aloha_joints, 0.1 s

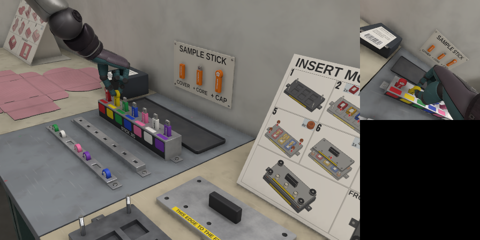R joints -35 49 -27 104 -25 -7 53, 602 108 101, 6 0 -100, 100 -8 6, 0, tips 14 36 124, 16 58 126, 6 45 62, -10 43 56, -22 42 51. Torso joints 737. Base. Camera 145 -735 447, 58 70 -42, 78 -63 1
[-0.613, 0.848, -0.479, 1.818, -0.428, -0.127, 0.923, 0.00, 0.014, 0.036, 0.124, 0.016, 0.058, 0.126, 0.006, 0.045, 0.062, -0.010, 0.043, 0.056, -0.022, 0.042, 0.051, 0.737, 0.000, 0.000, 0.000]

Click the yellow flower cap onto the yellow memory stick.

[-0.614, 0.852, -0.480, 1.816, -0.426, -0.128, 0.923, 0.07, 0.014, 0.030, 0.124, 0.015, 0.063, 0.126, 0.006, 0.044, 0.065, -0.010, 0.042, 0.058, -0.021, 0.041, 0.053, 0.737, 0.000, 0.000, 0.000]
